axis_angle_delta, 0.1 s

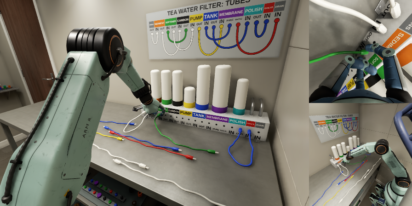R 641 164 49, 59 1 -81, 81 1 59, 34, tips 0 29 102, 21 9 146, -21 10 145. Base. Camera -52 -248 430, 80 49 -35, 50 -86 -6

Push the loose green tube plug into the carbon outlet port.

position: 0.0 0.0 0.0; gripper: 3.1; thumb: 0.0 0.0 0.1; index: -0.2 0.1 0.0; middle: 0.2 0.0 0.1
base: 0.0 0.0 0.0
